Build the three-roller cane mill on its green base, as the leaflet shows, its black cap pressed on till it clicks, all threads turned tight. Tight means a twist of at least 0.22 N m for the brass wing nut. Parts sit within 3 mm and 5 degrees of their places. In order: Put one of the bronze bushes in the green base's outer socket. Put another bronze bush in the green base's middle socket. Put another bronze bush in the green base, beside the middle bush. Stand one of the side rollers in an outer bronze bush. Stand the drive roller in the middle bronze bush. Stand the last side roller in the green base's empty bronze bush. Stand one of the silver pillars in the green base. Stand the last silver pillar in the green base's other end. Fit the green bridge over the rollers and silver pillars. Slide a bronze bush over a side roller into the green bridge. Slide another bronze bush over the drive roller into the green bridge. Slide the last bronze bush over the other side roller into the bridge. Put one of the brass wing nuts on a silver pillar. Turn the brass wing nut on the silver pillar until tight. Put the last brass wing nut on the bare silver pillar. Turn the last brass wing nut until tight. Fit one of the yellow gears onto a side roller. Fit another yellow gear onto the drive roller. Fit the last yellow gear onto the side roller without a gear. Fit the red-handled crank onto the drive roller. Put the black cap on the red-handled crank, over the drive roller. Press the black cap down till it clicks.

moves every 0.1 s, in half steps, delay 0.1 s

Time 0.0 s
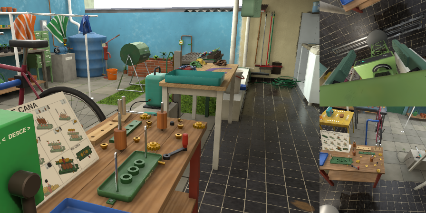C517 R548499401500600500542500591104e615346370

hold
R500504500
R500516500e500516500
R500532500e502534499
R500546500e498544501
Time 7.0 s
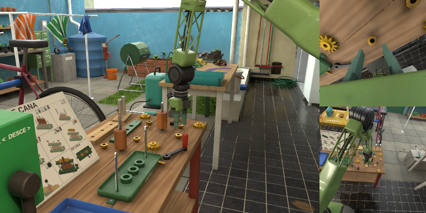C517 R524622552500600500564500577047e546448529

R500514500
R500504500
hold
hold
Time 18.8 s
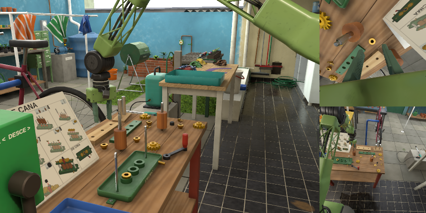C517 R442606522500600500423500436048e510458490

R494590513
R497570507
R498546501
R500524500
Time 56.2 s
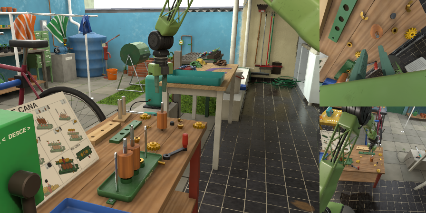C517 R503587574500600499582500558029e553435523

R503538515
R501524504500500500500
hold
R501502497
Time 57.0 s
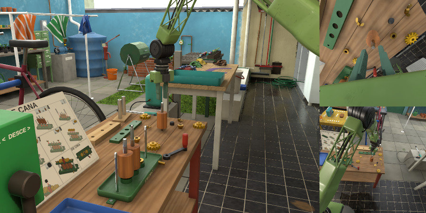C517 R504594577500600500582500557029e552439526

R502522499500508500500
R502538499500508500500
R502546499500506500500
R500540500
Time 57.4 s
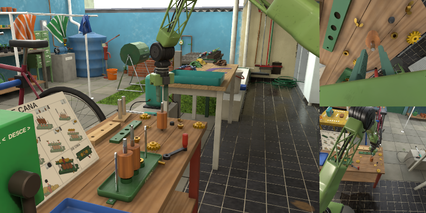C517 R504600576500600500585500553029e549443528

R500524500
R502510499
hold
hold
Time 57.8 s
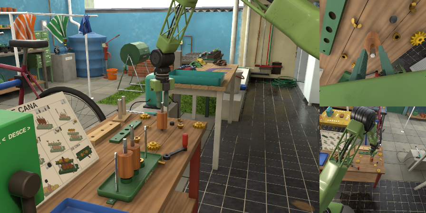C517 R504605576500600500585500552029e548445529

R500498500500500500470
hold
hold
hold
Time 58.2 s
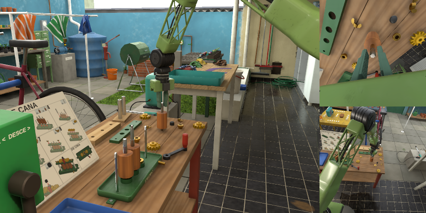C517 R504604576500600500585500552013e548445529

hold
hold
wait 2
R500484500
R500466500
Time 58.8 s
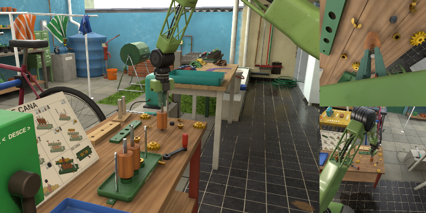C517 R504604576500600500585500552011e549445529

R497446492
R495436482500496500500
R489436457500486500500
R484444432500480500500
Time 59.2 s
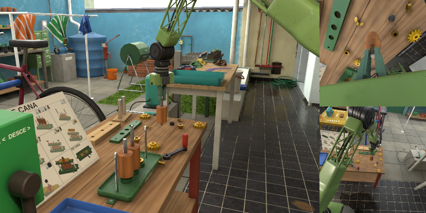C517 R503593574500600500584500554011e551436522

R477450414500476500500
R475450408500472500500
R476448406500472500500
R476448406500472500500
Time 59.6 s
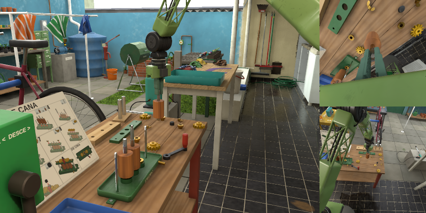C517 R499582555500600500572500569011e550425507

R476448406500472500500
R476448406500472500500
R476448406500474500500
R476448406500474500500
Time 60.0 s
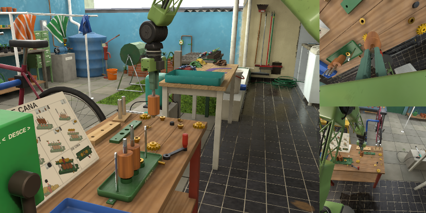C517 R493571534500600501556500583011e551415491

R476450406499472498500
R476452406498470501500
R475460404498468501500
R475468404500466500500
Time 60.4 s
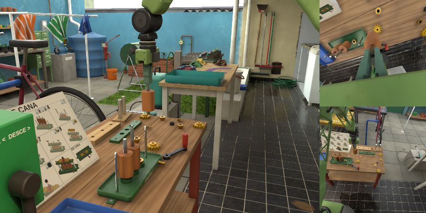C517 R488561514500600500537500593011e552407476

R475484408500466500500
R478502416500466500500
R480528427500474500500
R483552434500484500500
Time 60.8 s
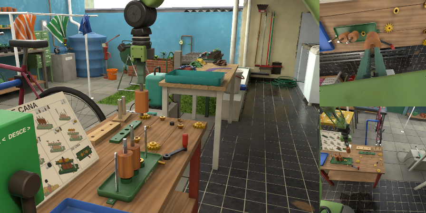C517 R483559494500600501512499599011e548406465

R487576448
R490590463
R495594477
R498586489
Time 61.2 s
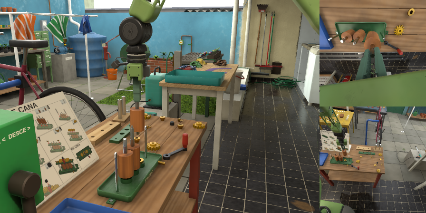C517 R481577484500600501508499600011e535416464

R501562497
R500536500
R502514499
hold
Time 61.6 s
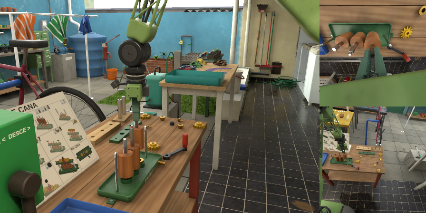C517 R481589483500600500508500600011e529423466

hold
hold
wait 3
R504510495
R509520492
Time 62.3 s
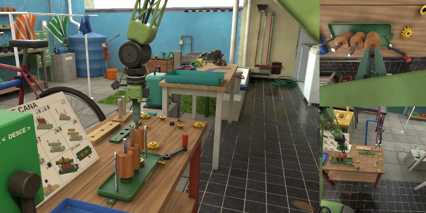C517 R481590483500600500508500600011e529423466

R511524491
R509522492
R504522495
R502522499
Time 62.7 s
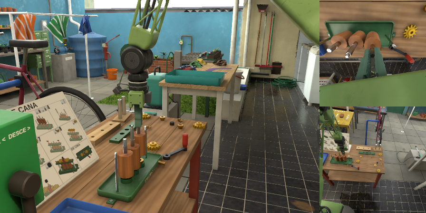C517 R482595481500600500508500600011e525426466

R500520500
R500518500
R500510500
hold
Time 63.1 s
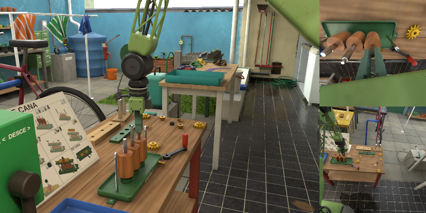C517 R482600481500600500508500600011e523429467

hold
hold
R500500500500500500510
R502500499500500500507
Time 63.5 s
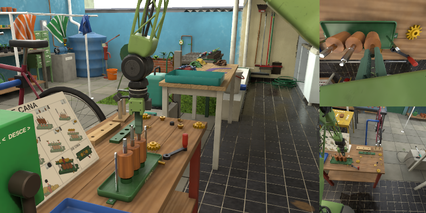C517 R482600481500600500508500600012e523429467

hold
R500500500
R500496500
R500482500
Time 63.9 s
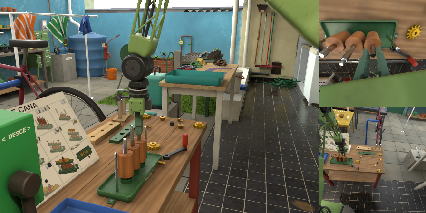C517 R483600481500600500508500600018e523429467

R500464500
R500440500
R500426500
R500436500
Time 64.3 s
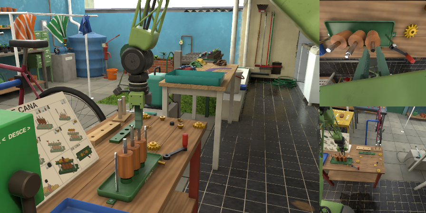C517 R482590481500600500508500600018e531421465

R500460500
R498484501
hold
R500500500
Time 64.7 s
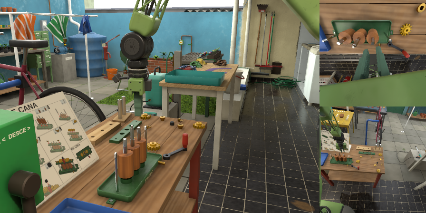C517 R483582481500600500508500600018e534417464

hold
B501500499
B501494490
B502483474
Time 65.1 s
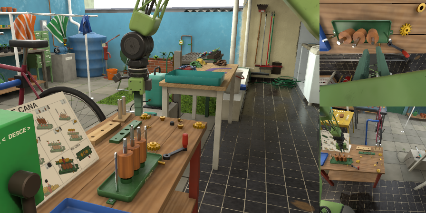C517 R482583482500600501508499600018e535417466

B504472456
B506464444
B509461439
B510463440
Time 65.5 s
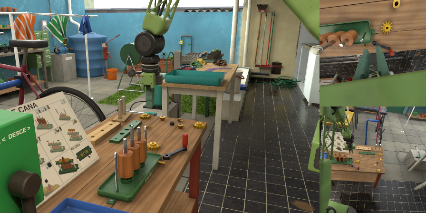C517 R497583518500600501522500598018e548417498

B509469449
B508478463
B505490482
hold
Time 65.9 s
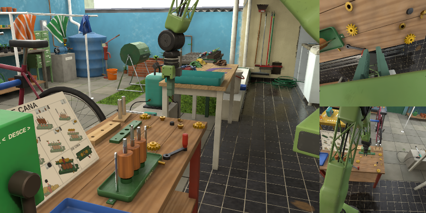C517 R515583552500600500535500594018e560417521

hold
hold
hold
hold
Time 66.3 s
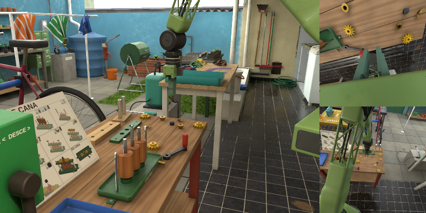C517 R515583551500600500535500594018e559417520

R491502511500500500522
R478506529
R459510551
R445512570
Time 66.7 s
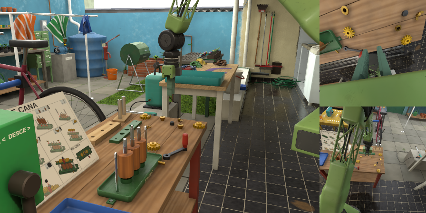C517 R512583556500600500535500594034e557420523

R436514581
R433516583
R434516582
R434516585
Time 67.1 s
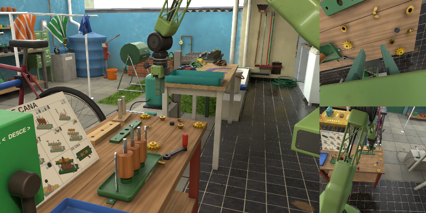C517 R498586573500600500535500594040e551432533

R434514585
R433514583
R433516583
R433516583
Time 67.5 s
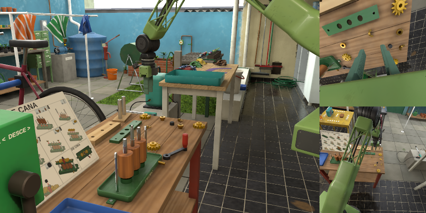C517 R483589591500600500535500594040e545445542

R434516585
R434516585
R434516585
R433514583
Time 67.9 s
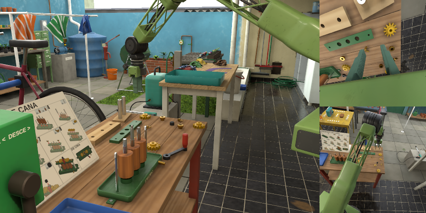C517 R469593609500600500535500594040e539463551

R431514581
R435516579
R445516570
R457516555
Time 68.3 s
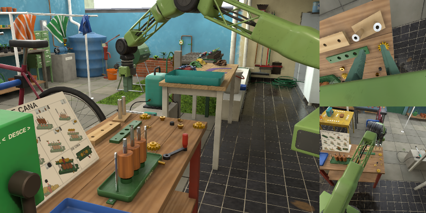C517 R455596626500600500535500594040e533485559

R474518534
R487520516
R496512505
hold
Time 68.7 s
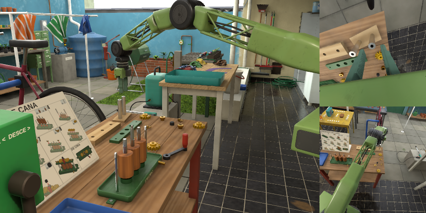C517 R450599633500600500535500594040e531495562

hold
hold
R500500500500498500500
hold
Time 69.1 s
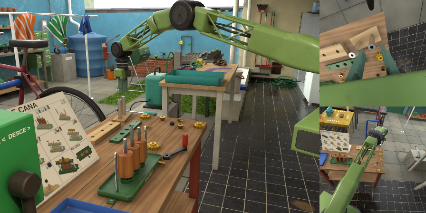C517 R450600633500600500535500594040e531495562

R500500500
hold
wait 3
R499512498
R499526496
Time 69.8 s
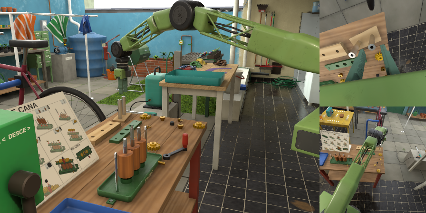C517 R450600633500600500534500594040e531495562

R499544496
R499550498
R498544501
R500530500
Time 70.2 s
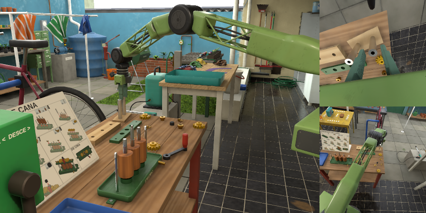C517 R449610632500600500534500594040e530501562

hold
R500502500
R500500500500500500460
hold
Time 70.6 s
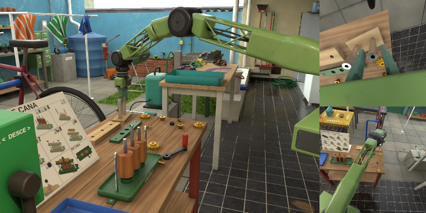C517 R449612632500600500534500594040e529502563

hold
hold
hold
hold
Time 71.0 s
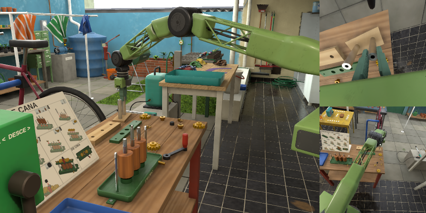C517 R449612632500600500534500594021e529501563

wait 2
R500486500
R500470500
R500450500
R500434500
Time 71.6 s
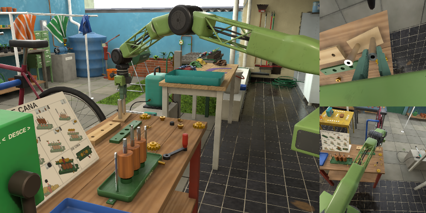C517 R449606632500600500534500594021e530498562

R500418500
R500406500
R500412500
R500426500
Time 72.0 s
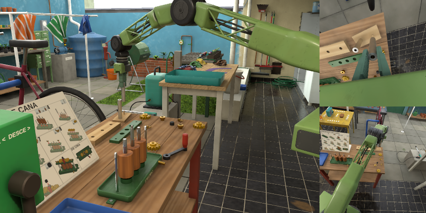C517 R449587632500600500534500594021e532488560

R500448500
R500466500
R500484500
hold
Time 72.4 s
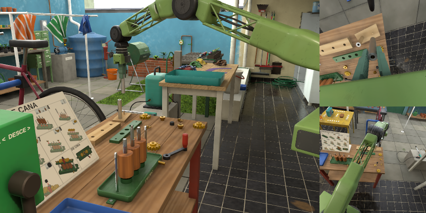C517 R449579632500600500534500594021e534484559

hold
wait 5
B498504505
B493514517
B488528534
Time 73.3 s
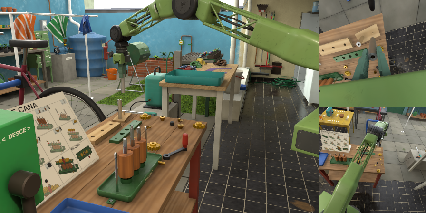C517 R448579629500600500533500594021e531484554

R496498493 B483540549
B481548558
B483552561
B486549557
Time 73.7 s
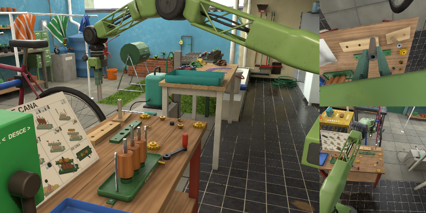C517 R415579575500600500519500598021e507484510

B490540547
B495527532
B499512514
hold
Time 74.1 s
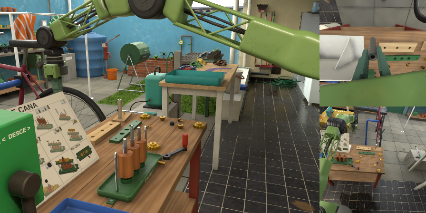C517 R392579527500600501506499600021e493484481

hold
hold
hold
hold
